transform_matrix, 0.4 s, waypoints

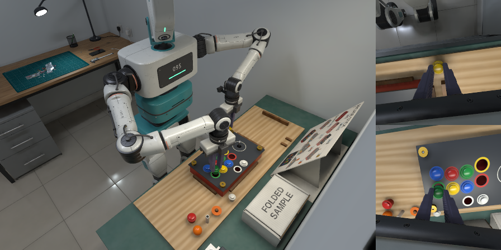R 467 -111 920, -1 -1 -100, 29 96 -1, 23. L 318 186 850, 0 0 -100, 1 100 0, 23. Base. Camera 813 -588 1681, -54 51 -67, 72 70 -4
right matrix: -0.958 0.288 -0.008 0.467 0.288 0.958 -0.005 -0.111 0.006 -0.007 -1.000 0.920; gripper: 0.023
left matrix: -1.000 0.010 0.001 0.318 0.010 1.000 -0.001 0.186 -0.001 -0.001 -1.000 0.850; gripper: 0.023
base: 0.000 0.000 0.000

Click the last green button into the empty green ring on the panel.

right matrix: -0.958 0.288 -0.004 0.467 0.288 0.958 -0.001 -0.111 0.004 -0.002 -1.000 0.916; gripper: 0.000
left matrix: -1.000 0.009 0.002 0.318 0.009 1.000 -0.001 0.186 -0.002 -0.001 -1.000 0.851; gripper: 0.000
